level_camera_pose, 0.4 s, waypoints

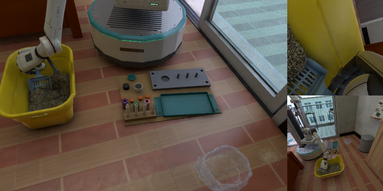R -563 775 783, -21 83 52, -93 -1 -37, 16, tips 20 44 177, 31 82 179, 6 81 178, -15 60 157, -31 63 143. Base. Camera 895, 3 78 62, 100 -4 0
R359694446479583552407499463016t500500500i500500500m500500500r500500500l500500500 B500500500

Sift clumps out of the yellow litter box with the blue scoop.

R360698442482590539407497463001t504526492i499488497m500488494
